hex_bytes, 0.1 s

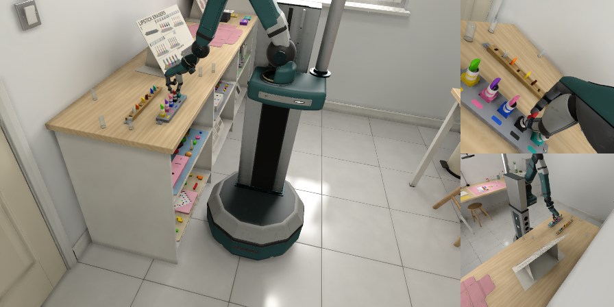R -211 659 1274, -2 100 1, -98 -3 22, 2, tips 15 34 125, 16 58 126, 7 44 68. Base. Camera 1526, 4 62 79, 100 -6 0

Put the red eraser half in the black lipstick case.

800800800800800800FFF800800800800800800800800800800800800
